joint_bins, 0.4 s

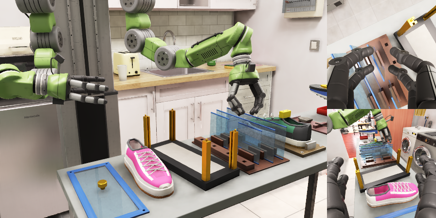R joints 25 -25 43 89 130 -128 61, 434 -93 275, 25 95 -16, 97 -26 0, 126, tips 18 -74 147, 18 74 147, -18 74 147, -18 -74 147. L joints 22 1 54 57 56 -117 85, 598 332 182, 37 -16 -92, -44 -90 -2, 27, tips 19 22 147, 18 -21 147, -18 -21 147, -18 21 146. Torso joints 827. Base. Camera 1271 -348 448, -84 47 -27, 49 87 -2

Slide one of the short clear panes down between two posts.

128 128 128 128 128 128 128 255 128 128 128 128 128 128 128 128 128 128 128 128 124 105 127 148 92 165 164 55 128 128 128 128 128 128 128 128 128 128 128 128 128 128 128 128
